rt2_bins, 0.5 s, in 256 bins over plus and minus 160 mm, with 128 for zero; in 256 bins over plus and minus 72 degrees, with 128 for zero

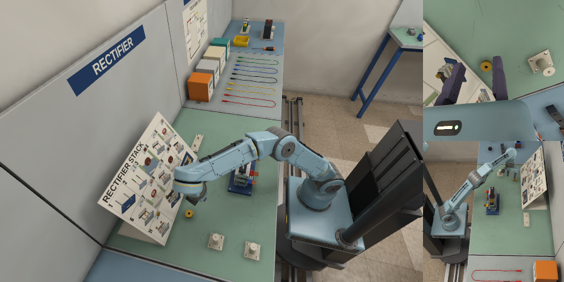R 553 282 990, -10 -25 -96, -92 38 -1, 46. Base. Camera 414 634 1684, 18 -66 -73, -97 -24 -3

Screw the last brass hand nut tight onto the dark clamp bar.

0 155 140 111 116 133 229 93 128 128 128
